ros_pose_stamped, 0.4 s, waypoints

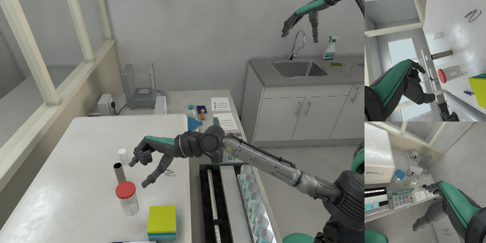R 430 24 1667, 0 0 -100, 100 0 0, 96, tips 15 -12 123, 21 106 124, 4 106 125, -13 107 122, -28 104 102. L 502 748 1467, 19 83 -52, -98 21 -1, 44, tips 16 -6 125, 15 -87 126, 6 -44 74, -10 -40 66, -21 -39 60. Camera 119 945 1930, 59 -56 -59, -71 -71 -4
right_pose: {position: {x: 0.4304, y: 0.0239, z: 1.6672}, orientation: {x: -0.707, y: -0.708, z: -0.001, w: 0.001}}
right_gripper: {position: 0.0960}
right_thumb: {thumb_x: 0.0149, thumb_y: -0.0120, thumb_z: 0.1231}
right_index: {index_x: 0.0211, index_y: 0.1056, index_z: 0.1242}
right_middle: {middle_x: 0.0039, middle_y: 0.1063, middle_z: 0.1253}
right_ring: {ring_x: -0.0126, ring_y: 0.1067, ring_z: 0.1216}
right_little: {little_x: -0.0282, little_y: 0.1044, little_z: 0.1022}
left_pose: {position: {x: 0.5018, y: 0.7476, z: 1.4674}, orientation: {x: -0.550, y: 0.678, z: 0.302, w: 0.384}}
left_gripper: {position: 0.0443}
left_thumb: {thumb_x: 0.0161, thumb_y: -0.0063, thumb_z: 0.1245}
left_index: {index_x: 0.0153, index_y: -0.0875, index_z: 0.1257}
left_middle: {middle_x: 0.0063, middle_y: -0.0436, middle_z: 0.0743}
left_ring: {ring_x: -0.0100, ring_y: -0.0402, ring_z: 0.0663}
left_little: {little_x: -0.0210, little_y: -0.0392, little_z: 0.0599}

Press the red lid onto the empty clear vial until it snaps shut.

right_pose: {position: {x: 0.4294, y: 0.0247, z: 1.6675}, orientation: {x: -0.707, y: -0.708, z: -0.001, w: 0.000}}
left_pose: {position: {x: 0.4571, y: 0.7072, z: 1.4813}, orientation: {x: -0.551, y: 0.678, z: 0.302, w: 0.381}}
left_gripper: {position: 0.0493}
left_thumb: {thumb_x: 0.0153, thumb_y: -0.0026, thumb_z: 0.1245}
left_index: {index_x: 0.0153, index_y: -0.0903, index_z: 0.1256}
left_ring: {ring_x: -0.0101, ring_y: -0.0402, ring_z: 0.0658}
left_little: {little_x: -0.0214, little_y: -0.0391, little_z: 0.0593}
